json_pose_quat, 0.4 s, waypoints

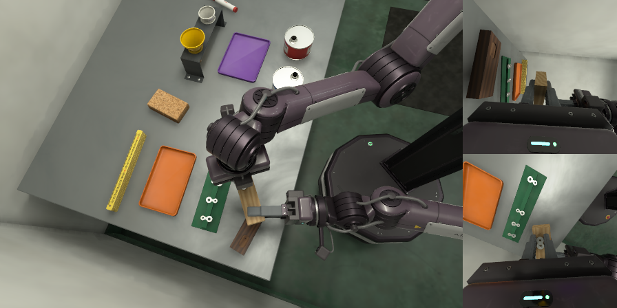R 601 -206 151, 0 1 -100, -96 28 0, 15. L 619 -131 116, 86 -52 0, 0 0 100, 20. Camera 655 -57 764, -10 -32 -94, -85 52 -9
{"right": {"position": [0.601, -0.206, 0.151], "rotation": [0.003, -0.602, 0.799, 0.001], "gripper": 0.015}, "left": {"position": [0.619, -0.131, 0.116], "rotation": [0.616, 0.615, 0.349, 0.347], "gripper": 0.020}}

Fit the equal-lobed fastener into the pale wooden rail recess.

{"right": {"position": [0.602, -0.207, 0.143], "rotation": [0.001, -0.601, 0.800, 0.004], "gripper": 0.014}, "left": {"rotation": [0.615, 0.616, 0.349, 0.346], "gripper": 0.000}}
